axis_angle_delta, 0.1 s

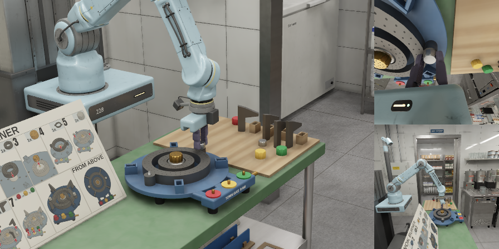R 582 -46 80, 0 0 -100, -9 100 0, 25. Base. Camera 1540 -1277 746, -59 72 -37, 78 62 -4

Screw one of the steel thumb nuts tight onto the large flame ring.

position: 0.5 -0.1 -0.1; rotation: 0.00 0.00 -1.00 27.0; gripper: 0.0
base: 0.0 0.0 0.0
